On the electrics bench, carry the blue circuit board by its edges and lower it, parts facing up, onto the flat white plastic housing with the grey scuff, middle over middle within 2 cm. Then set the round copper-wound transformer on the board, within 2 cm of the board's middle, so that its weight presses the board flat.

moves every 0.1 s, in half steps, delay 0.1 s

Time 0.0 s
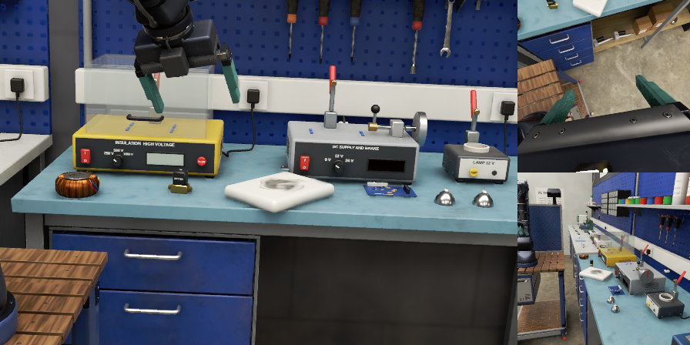C515 R477548523525583550597480484110e345455501

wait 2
R504498502
R511496504501500498500
R522494510499502497500
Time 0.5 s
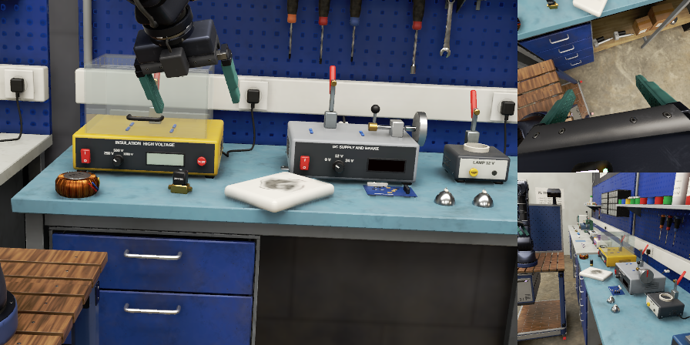C515 R477548523525583550597480484110e345455501

R532492513500502496500
R540490519501504494500
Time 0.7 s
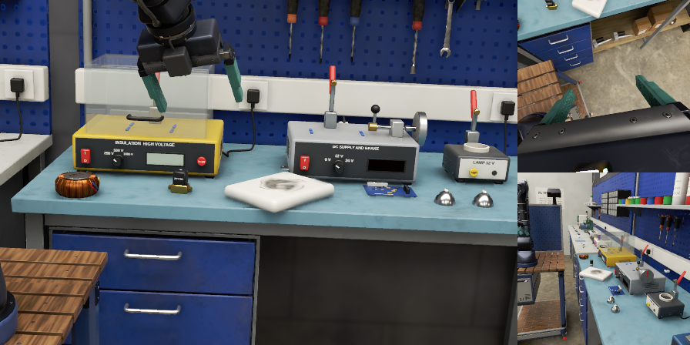C515 R479547524526583550596480483110e346454501

R548488521502504492500
R556486526502504492500
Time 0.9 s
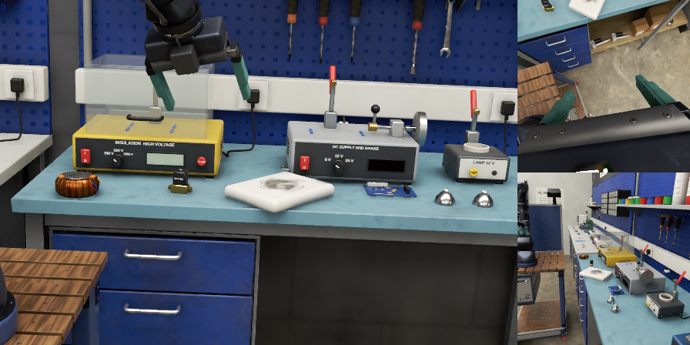C515 R482546525528582549596478482110e348454501

R567484532503506490500
R576484537503506490500
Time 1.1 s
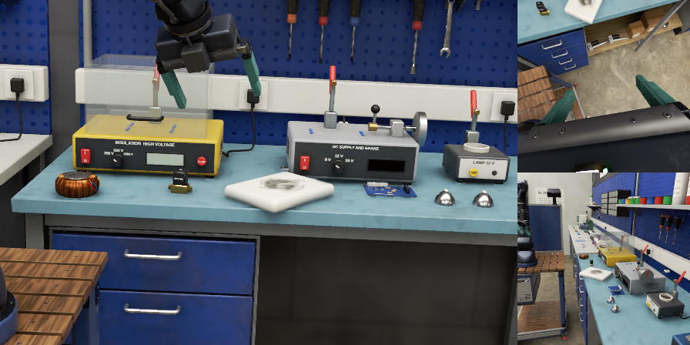C515 R487545527530581549595476481110e351453501

R582482542504508489500
R590480549505508487500
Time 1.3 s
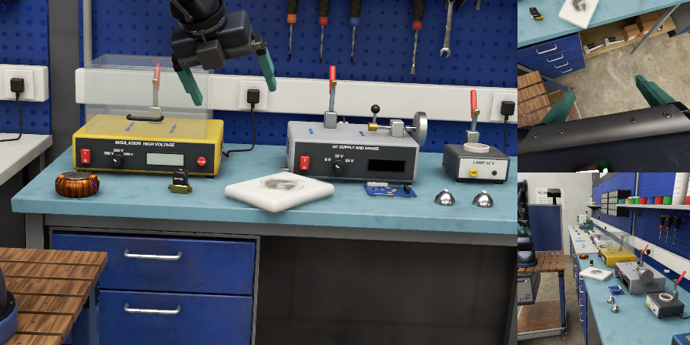C515 R493544530534580549594473479110e356452501

R595478556506508485500
R601480562506510485500
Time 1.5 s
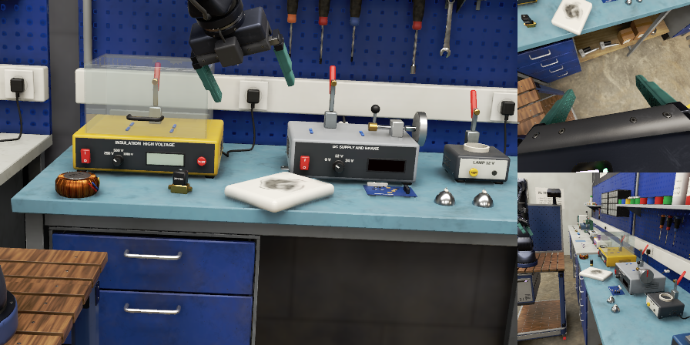C515 R500542534537578550593470477110e362451501

R604478568508510486500
R607478575508512486500
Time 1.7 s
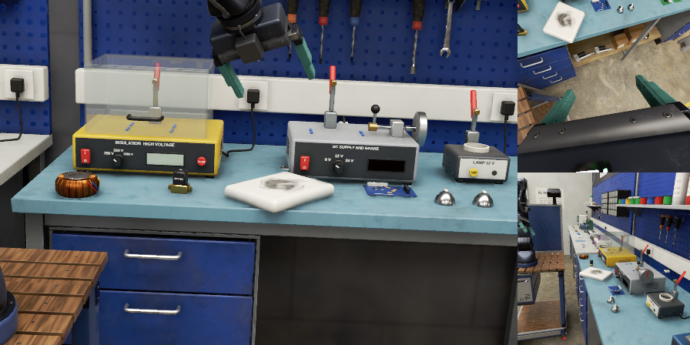C515 R509540539542576550591467474110e368450502

R610480583510512485500
R611482588510514485500
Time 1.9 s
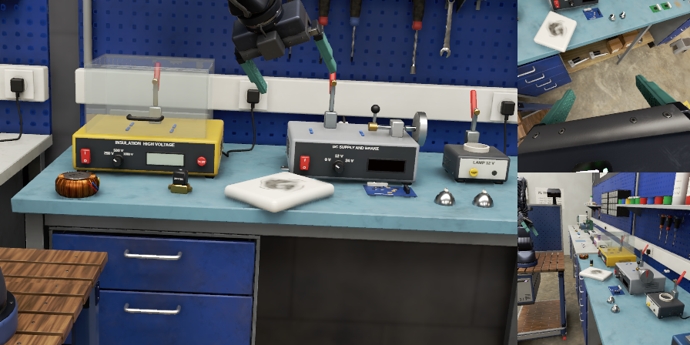C515 R518539545547573550588464470110e376449502

R613484593512514486500
R612484600512514486500
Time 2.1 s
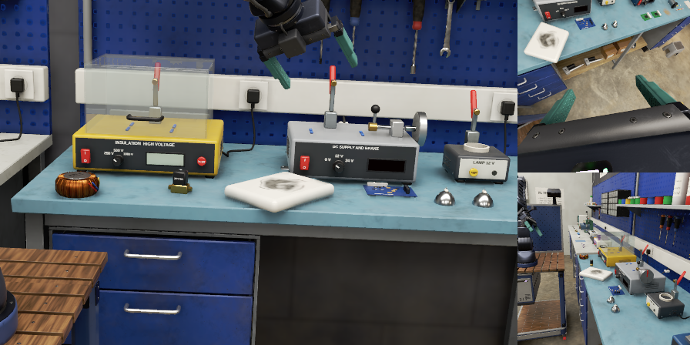C515 R526537551550571550586462467110e384449503

R610488603515516485500
R607492609516518488500
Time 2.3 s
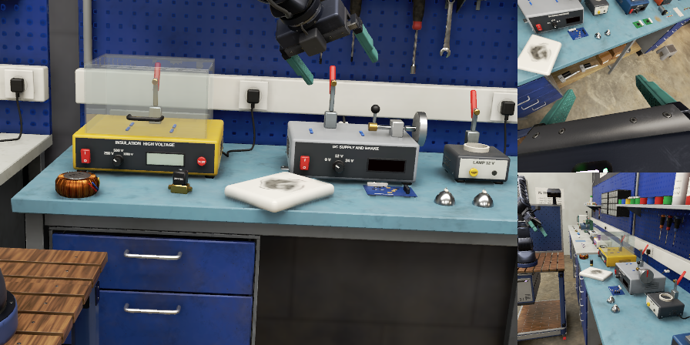C515 R538536561556566550583459461110e392449505

R605496612517518489500
R601500616516518491500
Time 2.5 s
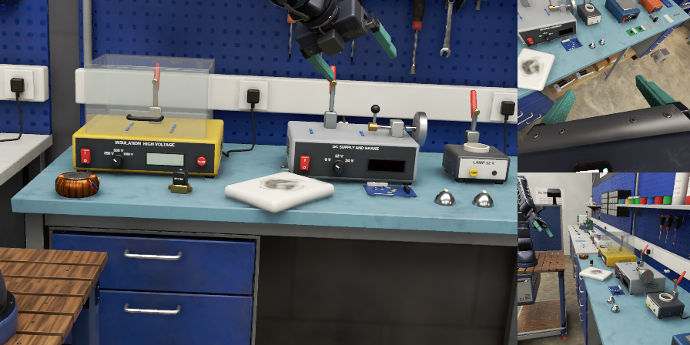C515 R548535570561561550579458455110e401450507

R596504616518520492500
R588508619519522494500
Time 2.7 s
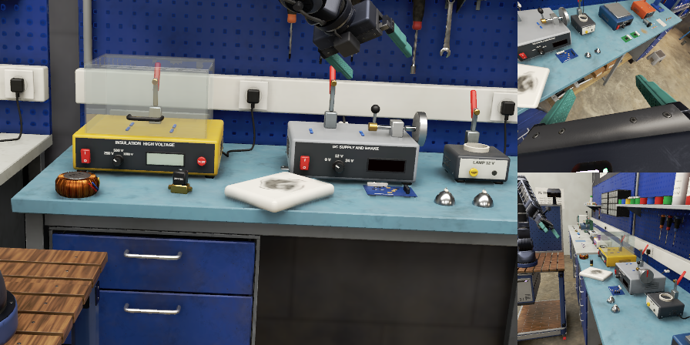C515 R557535580565557549575458449110e411451510

R584514617521524495500
R577520617520524497500
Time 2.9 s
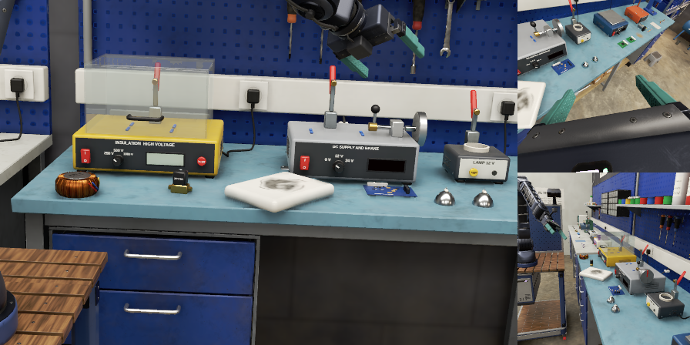C515 R565536590569554548571460442110e420453514

R571528612518524501500
R562532611519524503500
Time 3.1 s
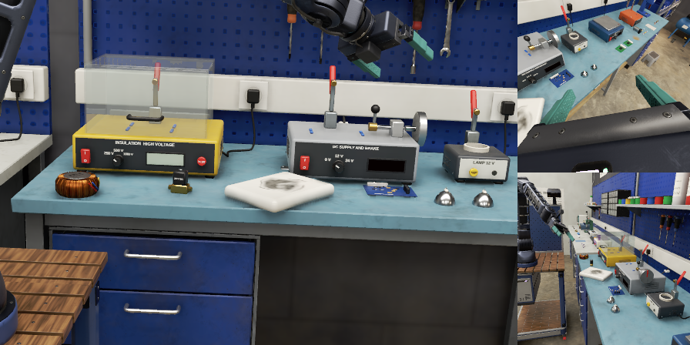C515 R572538600573550546566463435110e429457517

R556538610518526505500e593550551
R551544603518526505500e593554546
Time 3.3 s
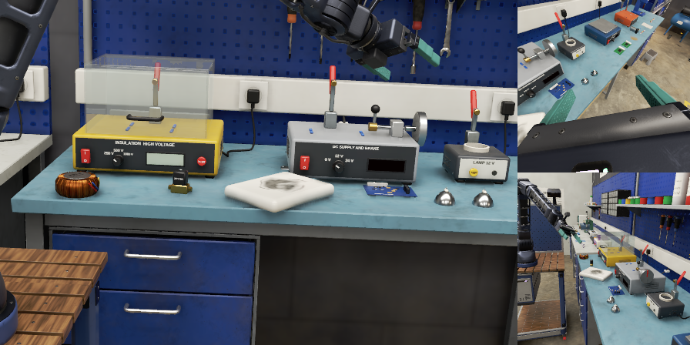C515 R577541609576548543562467429110e437460521

R542550598517526507500e591556547
R533558593515526510500e582558549
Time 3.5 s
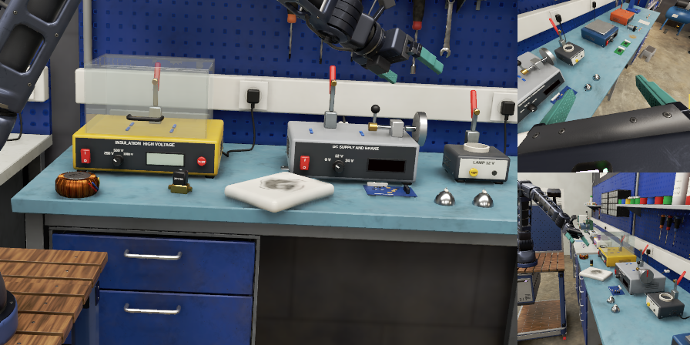C515 R582544618578548540556472422110e446465525

R526564590514526512500e579560552
R520568584513526514500e572562553
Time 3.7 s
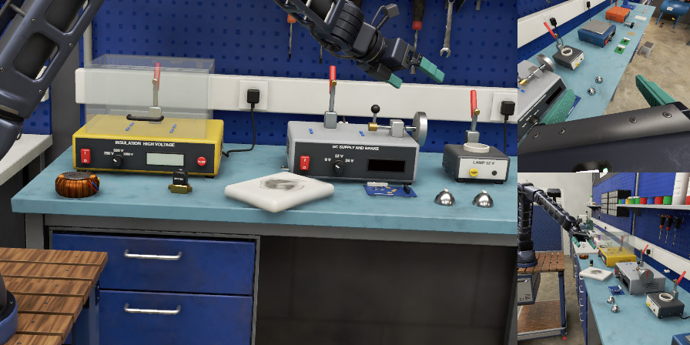C515 R586549627580548536551478417110e453470529

R513570576512526516500e567562552
R507574570512526516500e561562551
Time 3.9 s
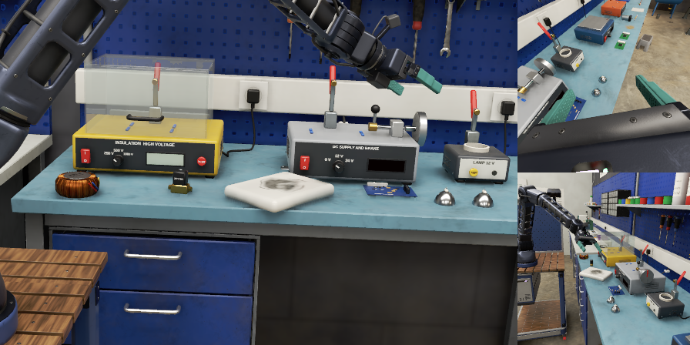C515 R588555634581550531545483412110e460475534

R501576564509526516500e556562551
R497578560507524517500e553562549
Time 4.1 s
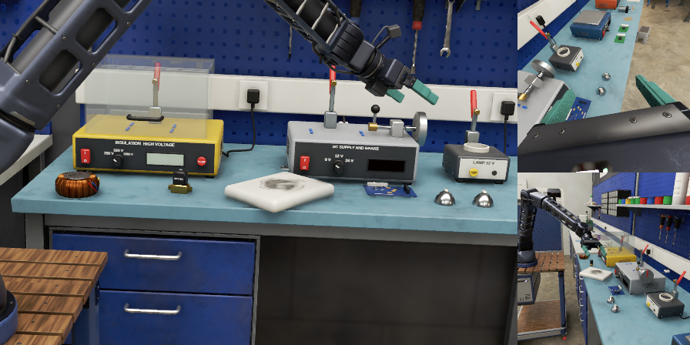C515 R589561640581553527538488408110e465480538

R493576555507522517500e548560546
R491574550505522516500e542558544
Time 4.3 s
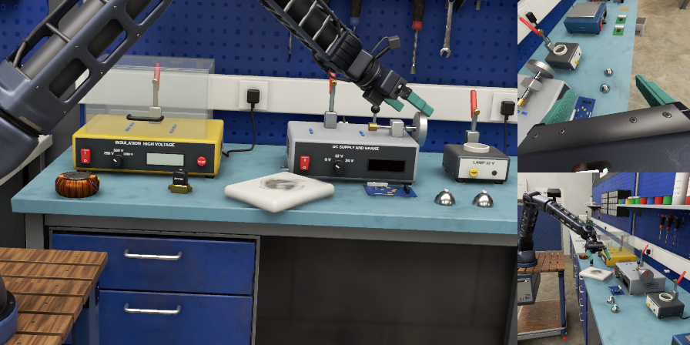C515 R589568646580556522531492405110e470486543

R488572543504520518500e539556542
R482568541502518517500e534554539
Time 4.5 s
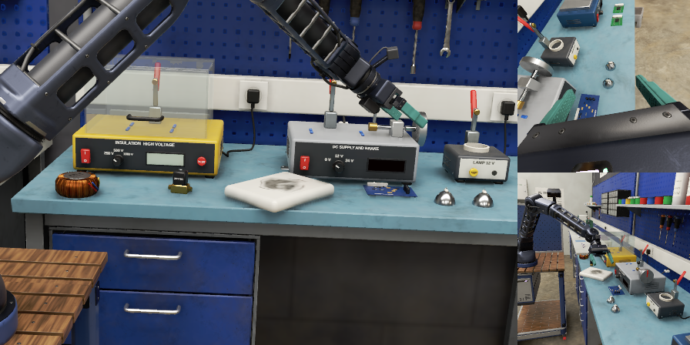C515 R588573649578559519527495404110e474491546

R483564536502518517500e529550534
R483560532501516514500e526548532
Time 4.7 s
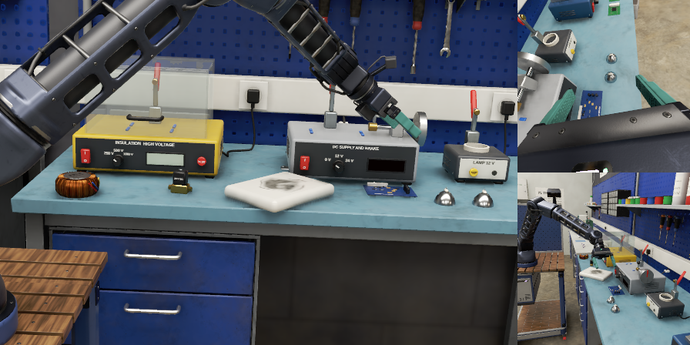C515 R587581654575564514520498402110e477496550

R480556528501514514500e522544530
R480550523500512513500e520538527
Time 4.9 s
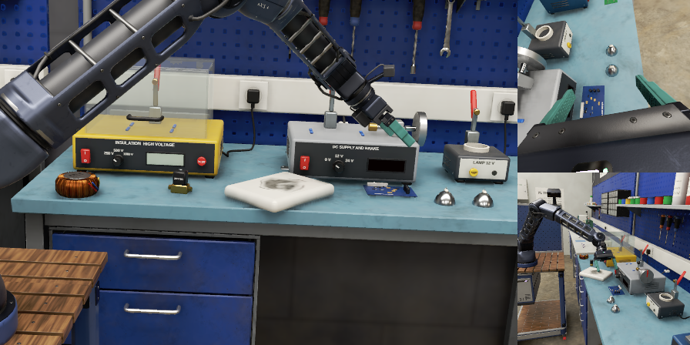C515 R585586657573568510515499401110e480500553

R482544520500512512500e517534523
R486538517500510509500
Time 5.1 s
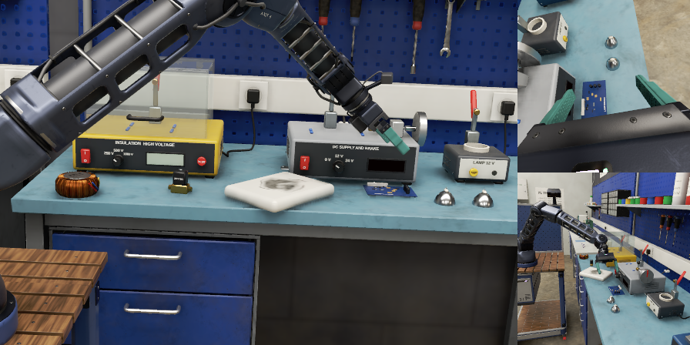C515 R584591659571570508511500401110e481503555

R489532512500508509500
R490522510499506506500
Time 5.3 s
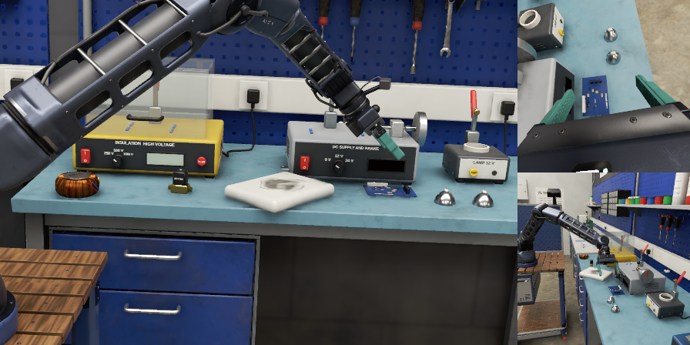C515 R582595661569573505508500400110e483506557

R492516507500504504500
R493510505
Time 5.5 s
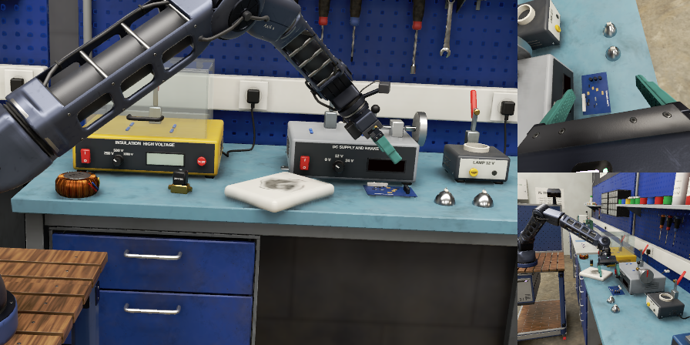C515 R581597662567574504506500400110e483508558

hold
hold
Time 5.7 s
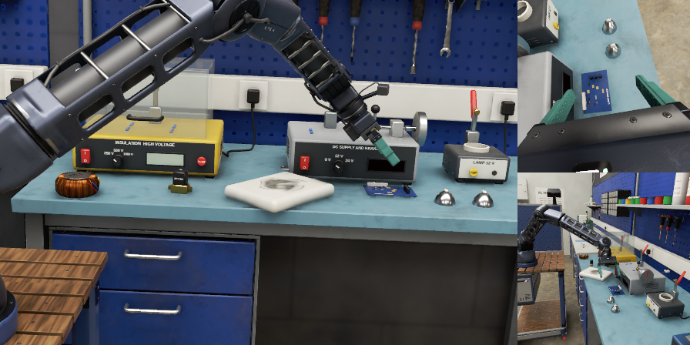C515 R581598662566575503505500400110e483509559

hold
R491512509500500500477
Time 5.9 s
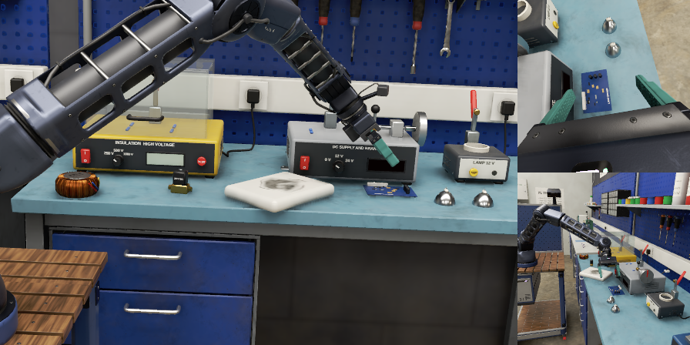C515 R581598662566575503505500400110e483509559

R486528517
R496548532
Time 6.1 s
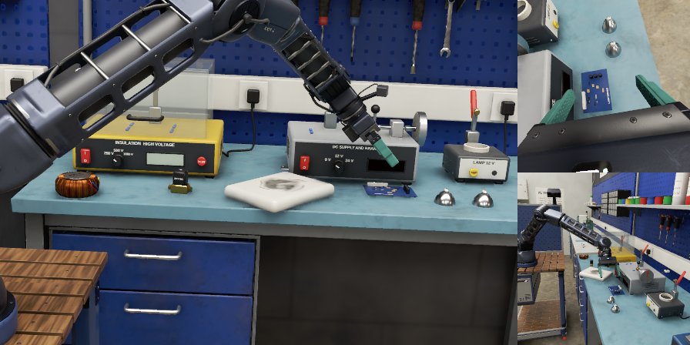C515 R580599663566575503505500400110e483509559

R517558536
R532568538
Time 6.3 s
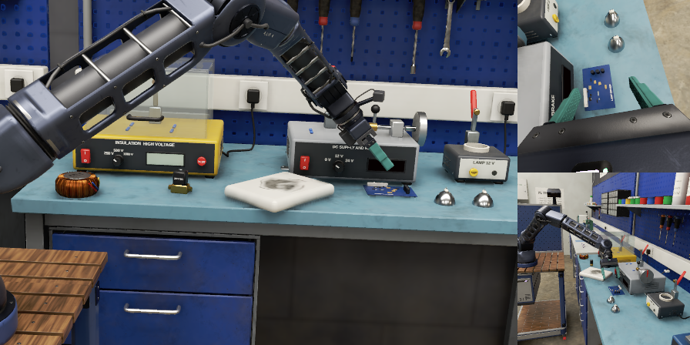C515 R579603666566575503505500400087e484511561

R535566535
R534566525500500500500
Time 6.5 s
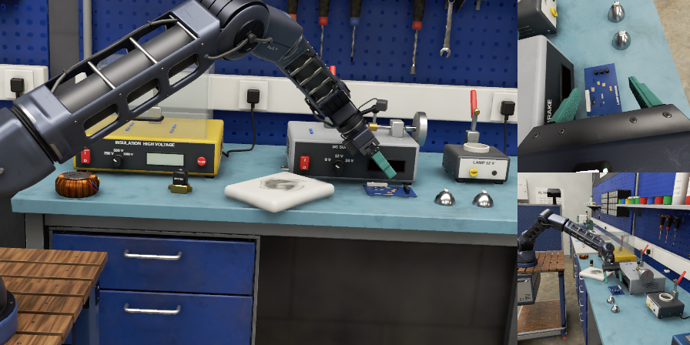C515 R582609669566575503505500400087e486517565

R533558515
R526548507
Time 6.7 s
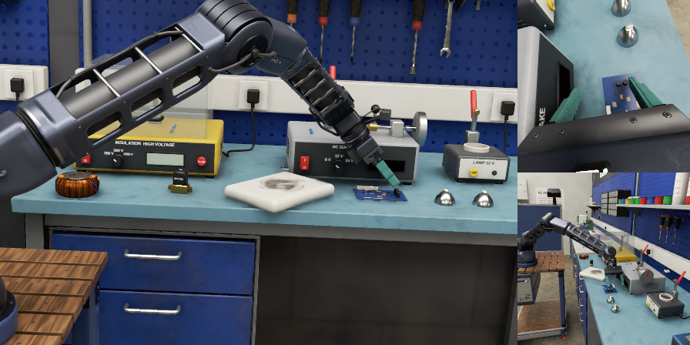C515 R586615671566575503505500400087e488523568

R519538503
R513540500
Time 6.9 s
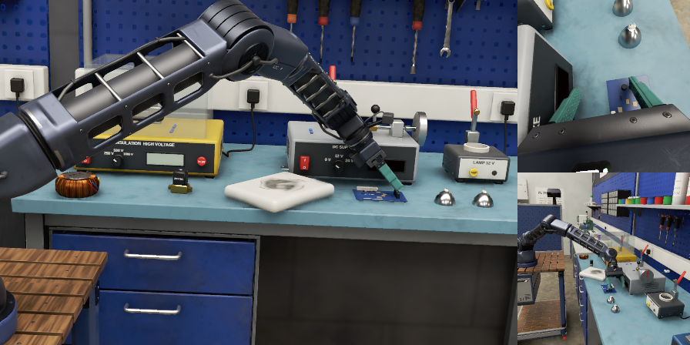C515 R587616672567574502504498400088e488527570

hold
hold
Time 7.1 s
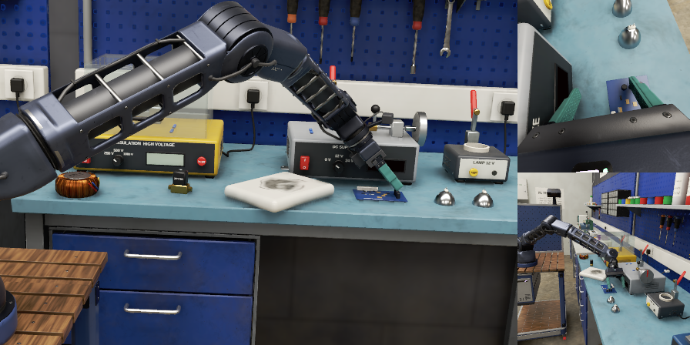C515 R587616672567574500504496400088e488528571

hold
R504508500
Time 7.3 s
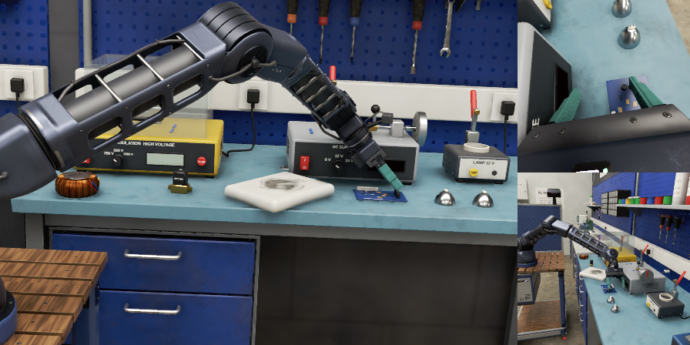C515 R587616672567574499503496400088e488528572

R498480499
R485456490
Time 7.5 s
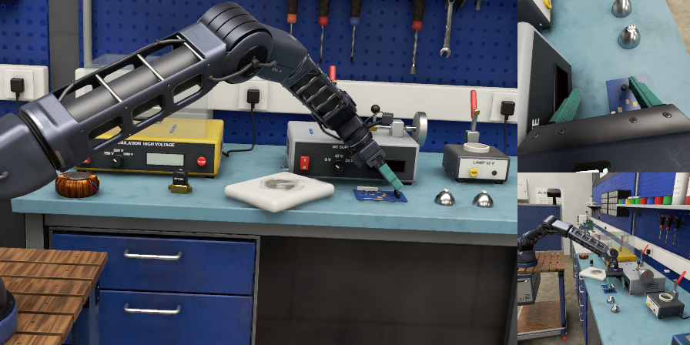C515 R587616672567574499504496400087e488528572

R469436478
R445444463506502501500
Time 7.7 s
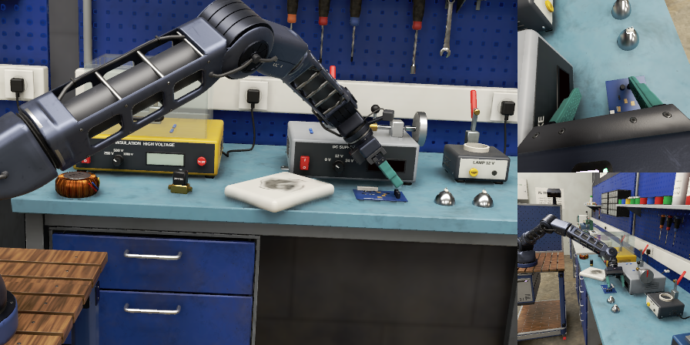C515 R586612670567575501504498400087e488526570

R430466453504506502509
R431488451502508501500
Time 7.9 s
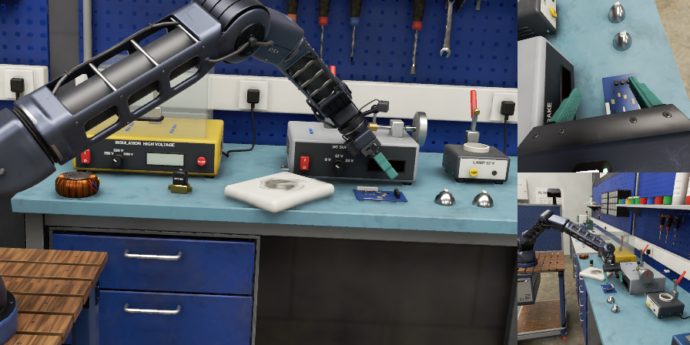C515 R583608669566575502504500400087e486518566

R440500460500508500500
R462504474
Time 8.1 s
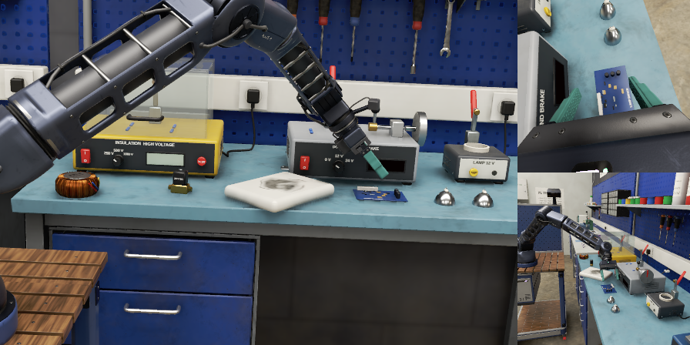C515 R577607664566575502502500400087e483511562

hold
R496500495
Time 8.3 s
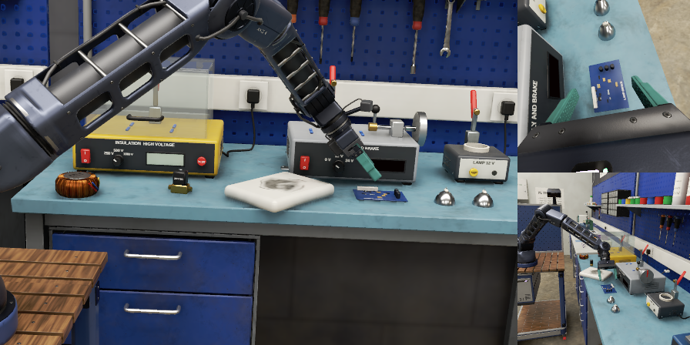C515 R572607661566575500500500400096e481508561

hold
hold
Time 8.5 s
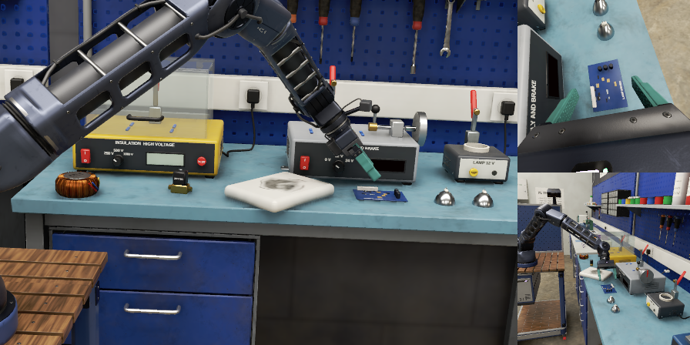C515 R572607661566575500500500400096e481507561

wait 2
R509520500499502502500
R518540501
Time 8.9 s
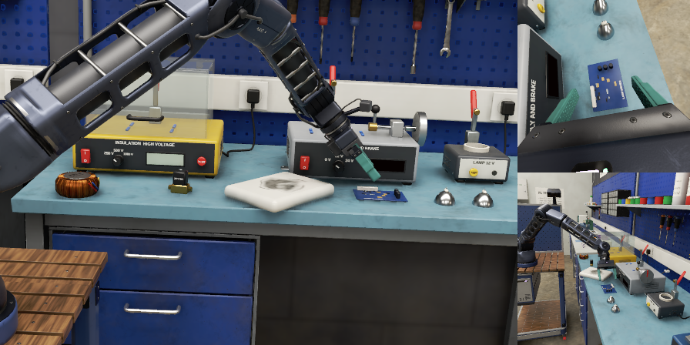C515 R572607661566575500500500400096e481508561

R530558500
R532560499500502500500
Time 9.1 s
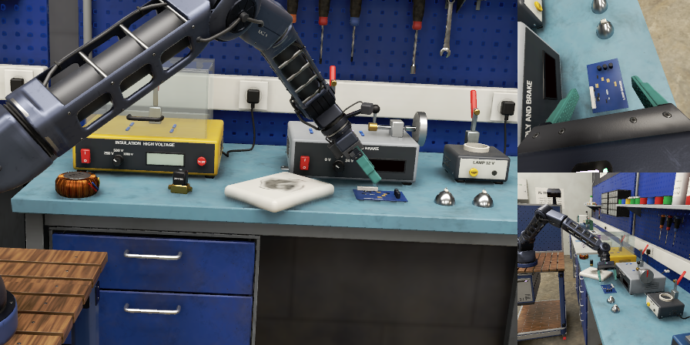C515 R573610661566575499499500400096e482510562

R528554499
R520538502
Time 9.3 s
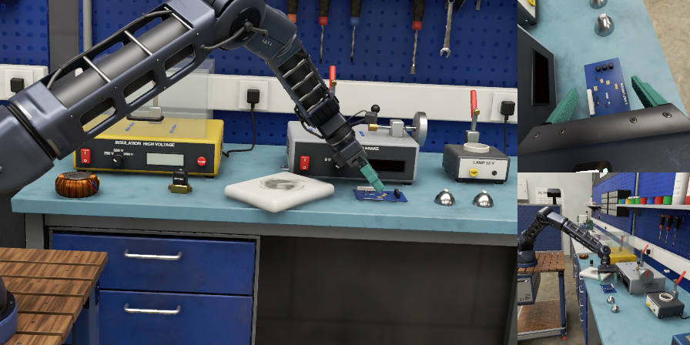C515 R576616661566575499498500400096e484514563

R511520501
hold
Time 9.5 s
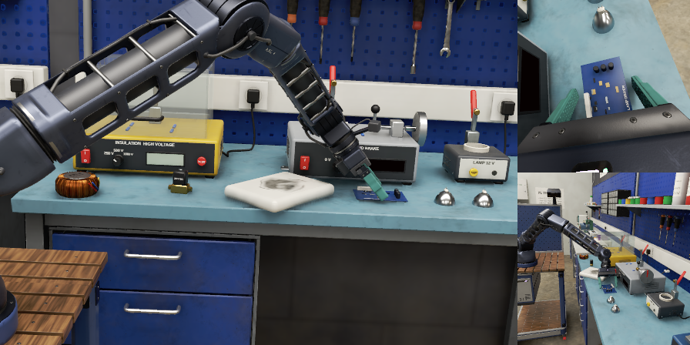C515 R578620661566575498498500400096e486517564

hold
hold
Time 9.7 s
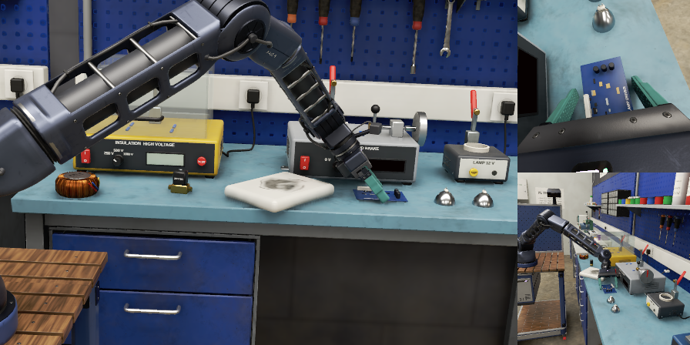C515 R578620661566575499498500400096e486517565

R500504500500500500478
hold
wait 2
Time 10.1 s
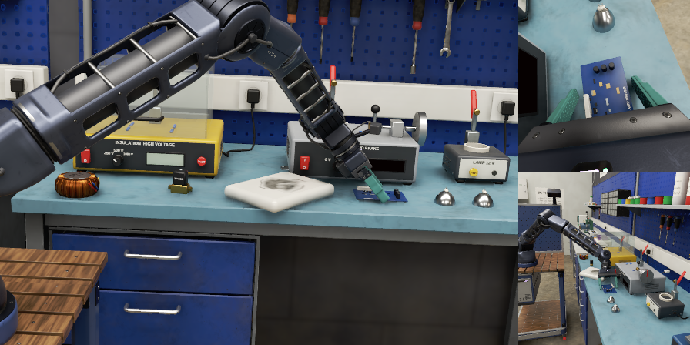C515 R578620661566575499498500400096e486517565

hold
hold
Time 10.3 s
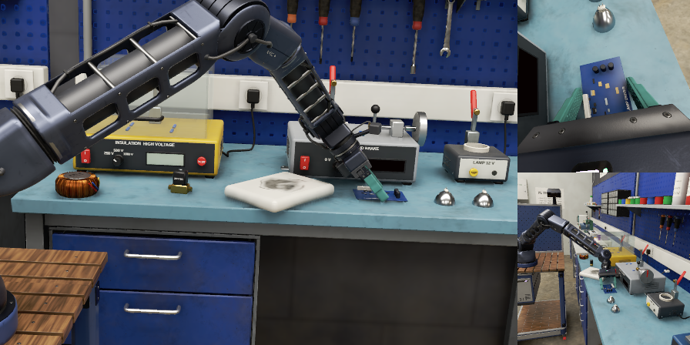C515 R578620661566575499498500400079e486517565

hold
R501504498500500500494
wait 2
R501488498
R499470497
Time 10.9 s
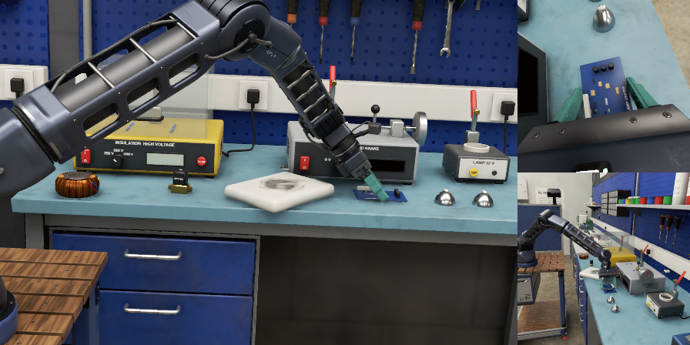C515 R578620661566575499498500400079e486517565

R492440498500494500500
R479420497500486500500
